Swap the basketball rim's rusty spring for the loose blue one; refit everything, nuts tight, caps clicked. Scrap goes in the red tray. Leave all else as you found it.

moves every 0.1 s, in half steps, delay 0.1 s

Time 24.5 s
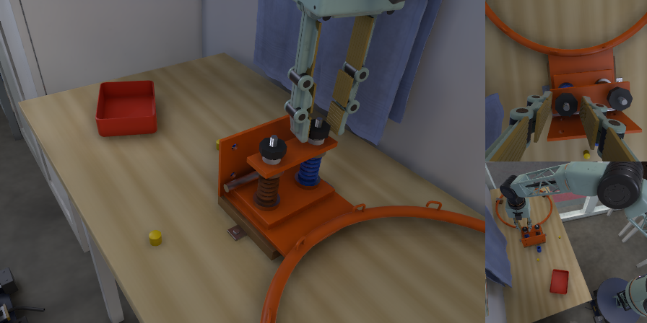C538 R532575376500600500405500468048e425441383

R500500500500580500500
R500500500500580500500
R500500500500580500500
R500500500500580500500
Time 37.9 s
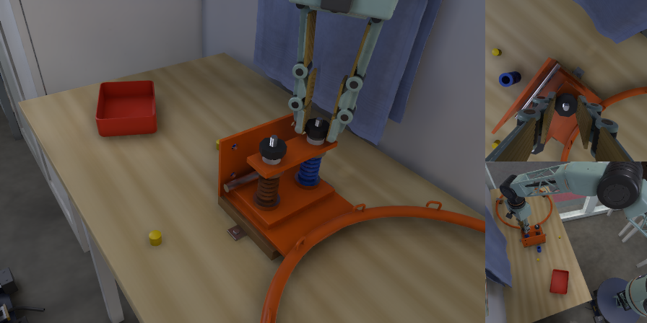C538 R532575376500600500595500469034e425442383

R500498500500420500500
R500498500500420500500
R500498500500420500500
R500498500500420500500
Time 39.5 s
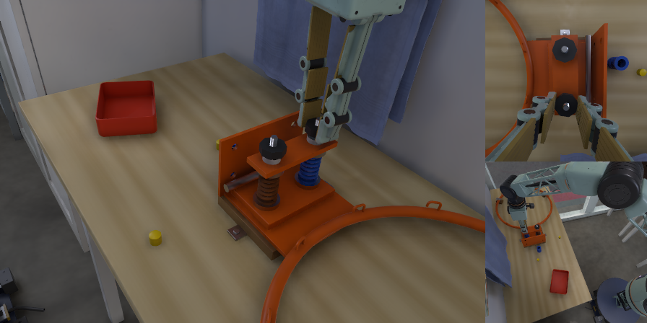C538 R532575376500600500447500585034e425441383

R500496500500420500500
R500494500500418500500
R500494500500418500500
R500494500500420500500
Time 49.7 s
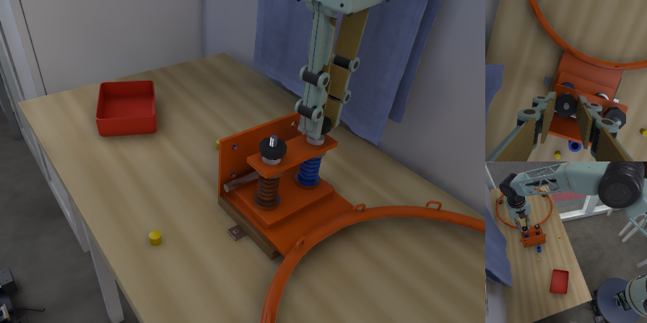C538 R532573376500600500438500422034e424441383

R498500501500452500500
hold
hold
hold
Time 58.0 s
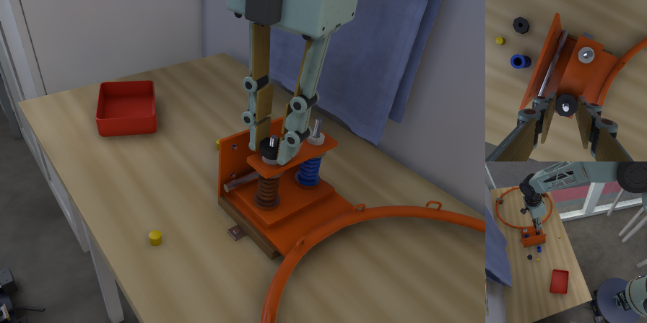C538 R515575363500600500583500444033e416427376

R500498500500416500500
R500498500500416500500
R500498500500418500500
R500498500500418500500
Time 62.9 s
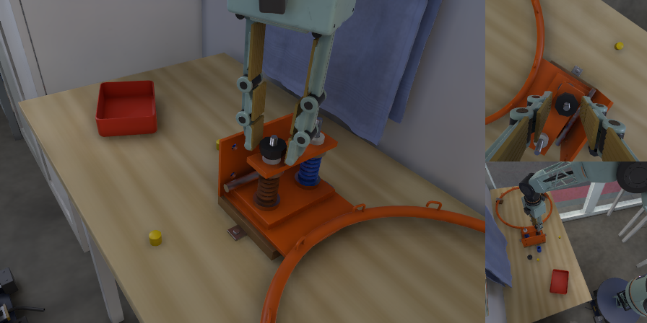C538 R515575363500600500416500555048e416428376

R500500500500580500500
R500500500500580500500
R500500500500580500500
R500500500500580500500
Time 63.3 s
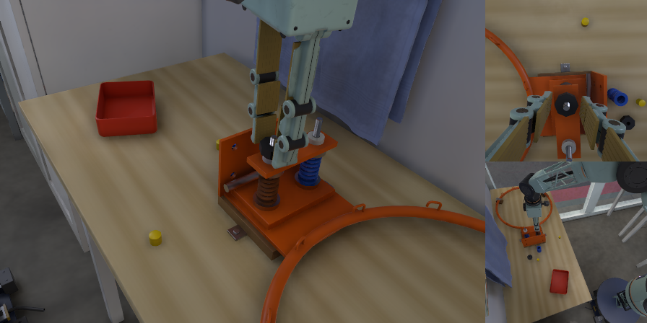C538 R515575363500600500463500593048e416428376

R500500500500580500500
R500500500500580500500
R500500500500580500500
R500500500500580500500
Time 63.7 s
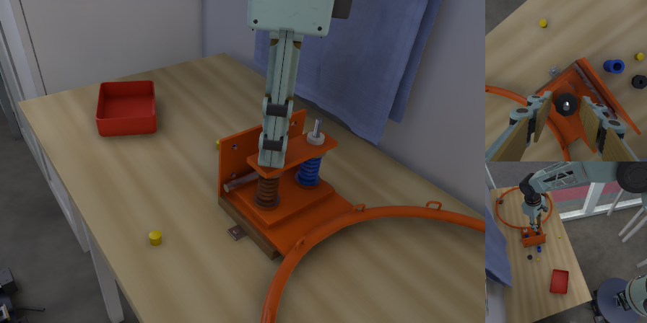C538 R515575363500600500523500597048e416428376

R500500500500582500500
R498500501500582500500
R500500500500580500500
R500500500500580500500
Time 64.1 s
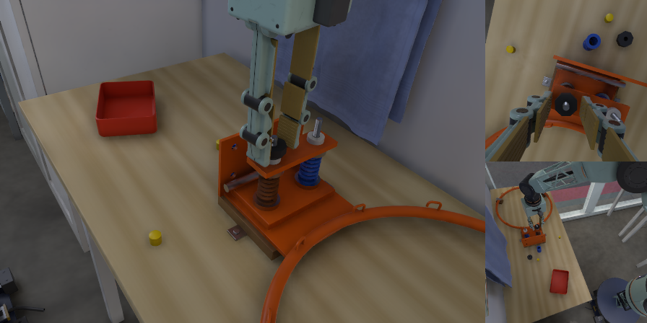C538 R515575363500600500575500566048e416428376

R500500500500580500500
R500500500500580500500
R500500500500580500500
R500500500500580500500
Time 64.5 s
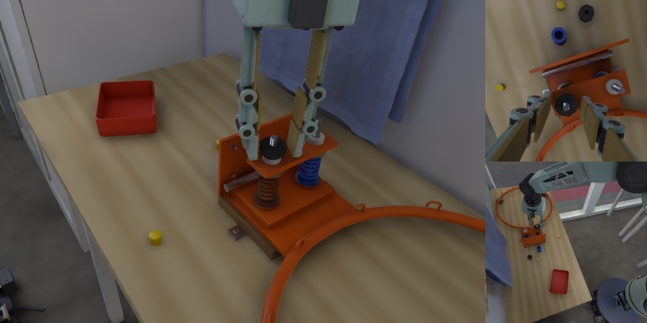C538 R515575363500600500599500512048e416428376

R500500500500580500500
R500500500500580500500
R500500500500580500500
R500500500500580500500
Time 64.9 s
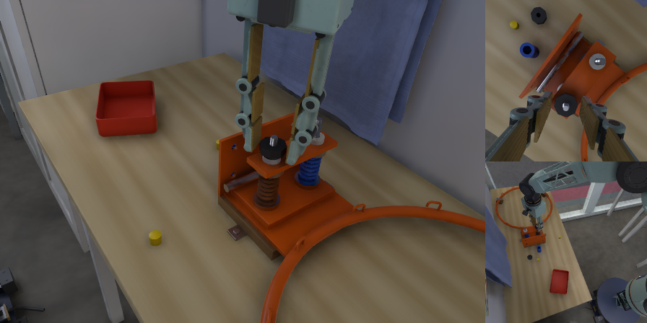C538 R515575363500600500588500453048e416428376

R500500500500580500500
R500500500500574500500
R500500500500546500500
R500500500500516500500
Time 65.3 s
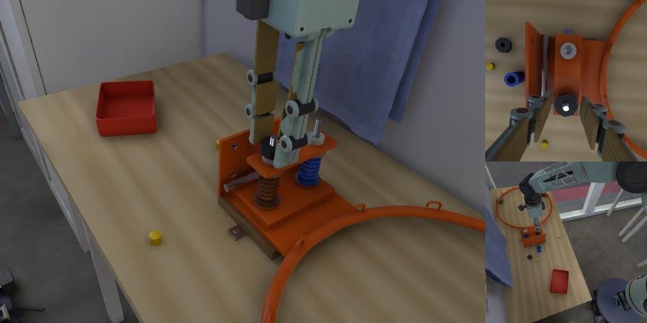C538 R515575363500600500546500411048e416428376

hold
hold
R500500500499526498482
R500500500500550500500
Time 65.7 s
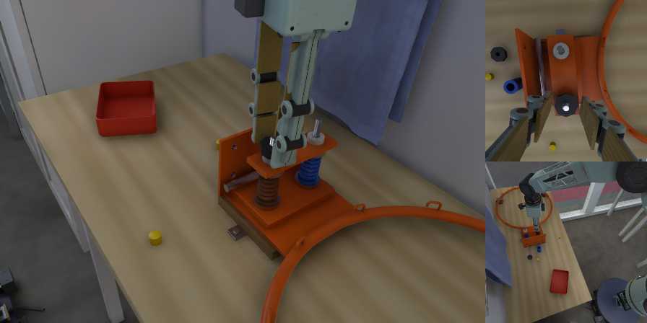C538 R515575363500600500540500408048e416428376

R500498500500538500500
hold
R500500500500500500492
R500500500500494500500
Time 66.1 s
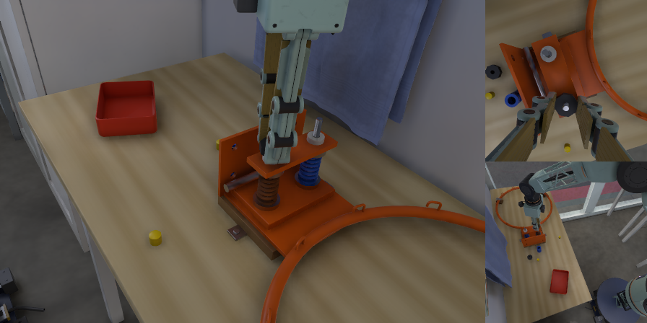C538 R515575363500600500516500401034e416428376

R500500500500466500500
R500500500500436500500
R500500500500422500500
R500500500500420500500
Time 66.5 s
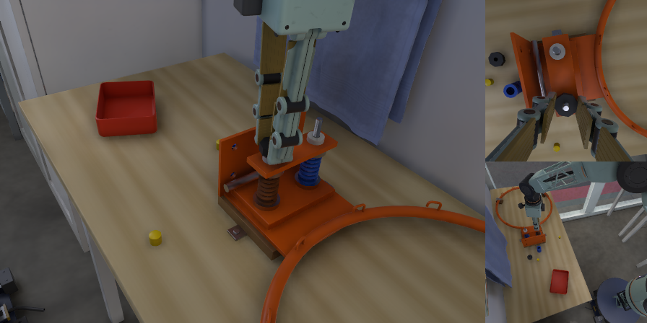C538 R515575363500600500540500408034e416428376

R500500500500420500500
R500500500500420500500
R500500500500420500500
R500498500500420500500
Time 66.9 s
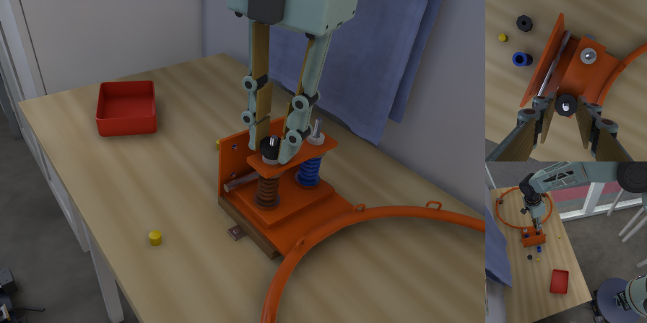C538 R515575363500600500585500448034e416427376

R500498500500420500500
R500498500500420500500
R500498500500420500500
R500498500500420500500
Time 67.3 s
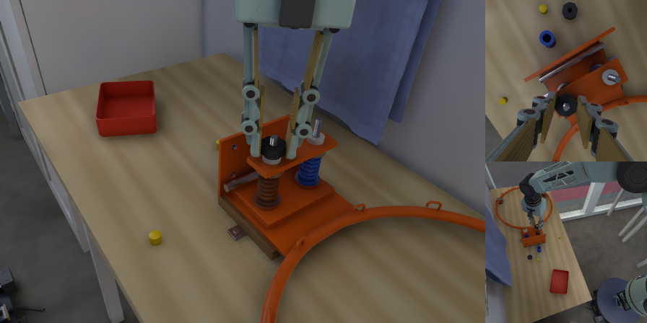C538 R515575363500600500600500506034e416427376

R500498500500420500500
R500498500500420500500
R500498500500420500500
R500498500500420500500
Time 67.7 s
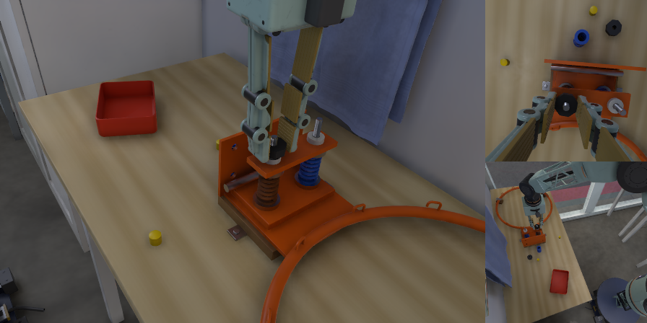C538 R515575363500600500579500562034e416427376

R500498500500420500500
R502498499500420500500
R502498499500420500500
R500498500500420500500
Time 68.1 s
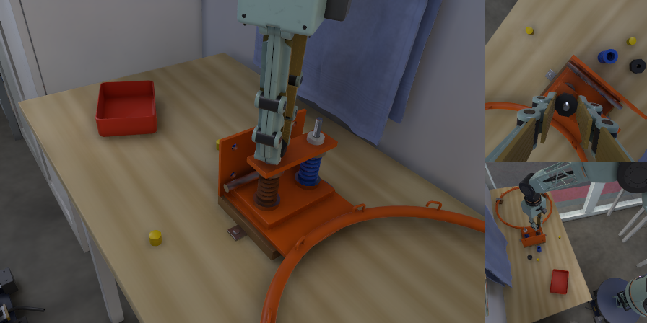C538 R515575363500600500529500596034e416427376

R500496500500420500500
R500496500500420500500
R502496499500420500500
R502496499500420500500
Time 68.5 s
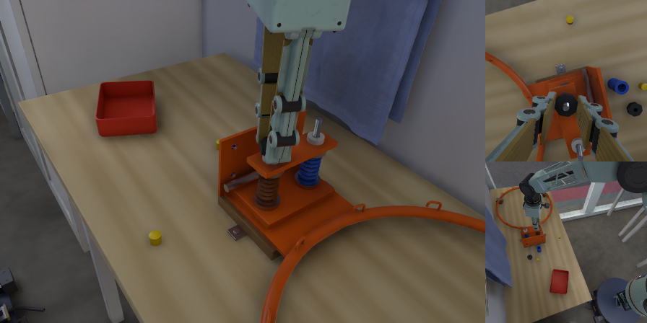C538 R515575363500600500469500595034e416427376

R500496500500420500500
R500496500500420500500
R500496500501420502500
R500496500501420502500
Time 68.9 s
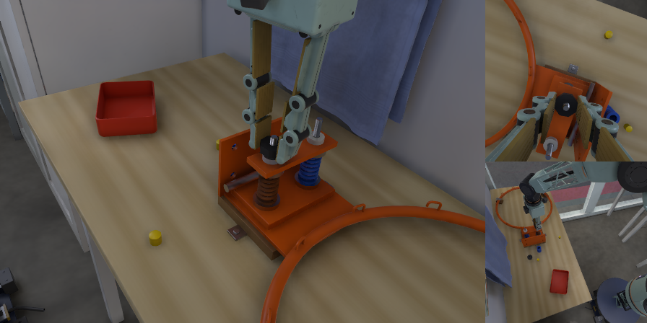C538 R515575363500600500421501561034e415427376

R500496500500420500500
R500496500500420500500
R500496500500420500500
R500496500498420501500
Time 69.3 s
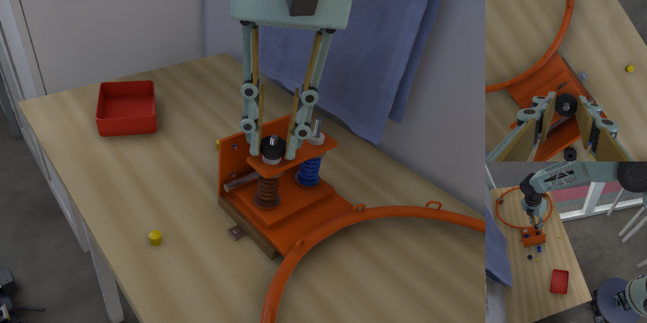C538 R515575363501600500400501505034e415427376

R500494500498418501500
R501494502500418500500
R500494500498420501500
R500494500498420501500
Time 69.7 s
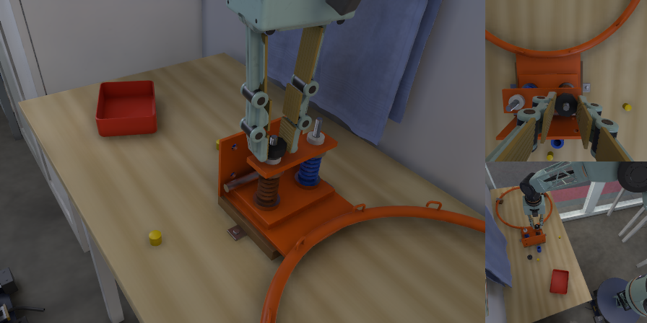C538 R515575363501600500416501446034e415427376

R500494500498420501500
R500494500498430501500
R500494500498460501500
hold
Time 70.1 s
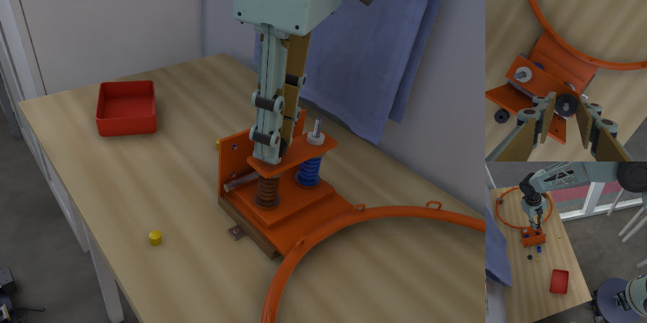C538 R515575363500600500458500409034e416427376

hold
R500498500500500500513
R500500500500506500500
R500500500498534501500
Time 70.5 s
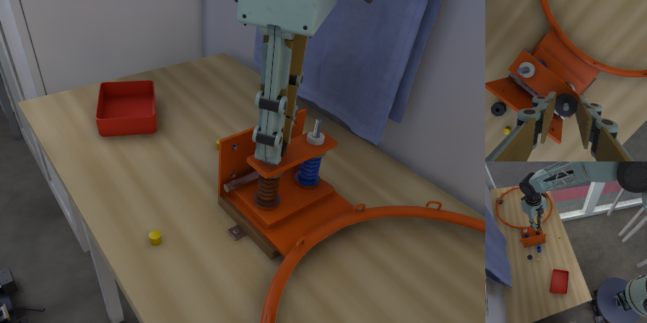C538 R515575363500600501464501407034e416427375

R500500500498564501500
R500502500500580500500
R500502500500582500500
R500500500500582500500
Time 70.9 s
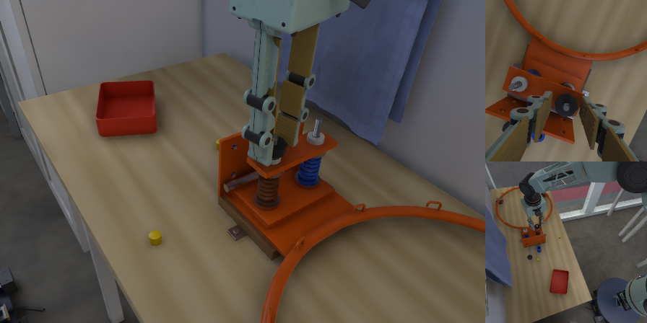C538 R515575363500600500430500428047e416427376

R500500500500580500500
R500500500500580500500
R500500500500580500500
R500500500500580500500
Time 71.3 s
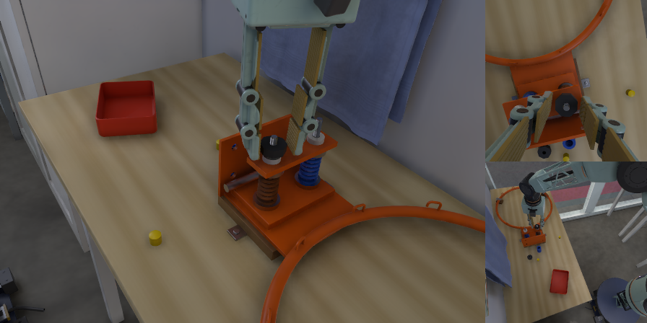C538 R515575363500600500402500482047e416427376

R500500500500580500500
R500500500500580500500
R500500500500580500500
R500500500500580500500
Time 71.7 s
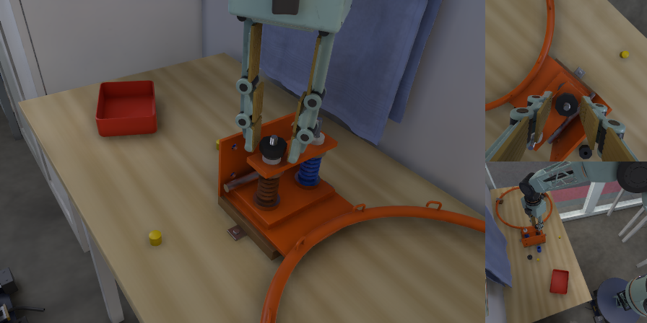C538 R515575363500600500409500541047e416427376

R500500500500582500500
R498500501500580500500
R498500501500580500500
R500500500500580500500
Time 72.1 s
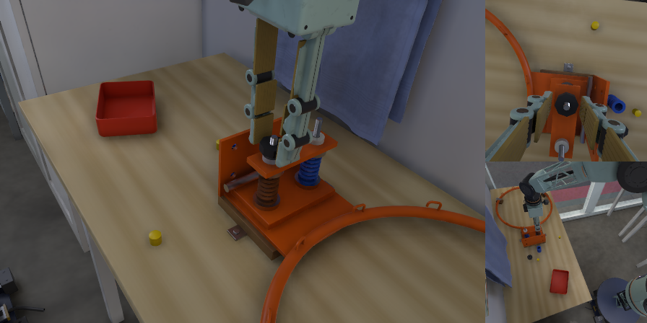C538 R515575363500600500449500586047e416427376

R500500500500580500500
R500500500500580500500
R500500500500580500500
R500500500500580500500
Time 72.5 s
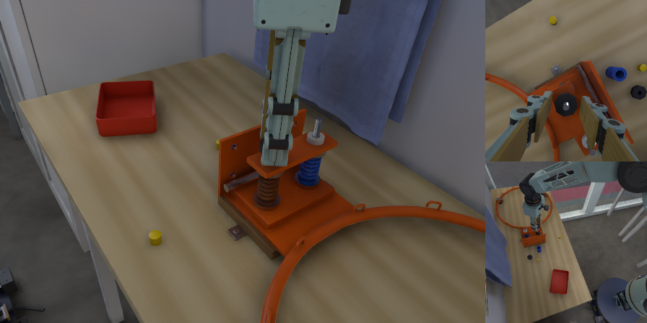C538 R515575363500600500508500600047e416427376

R500500500500580500500
R500500500500580500500
R500500500500580500500
R500500500500580500500
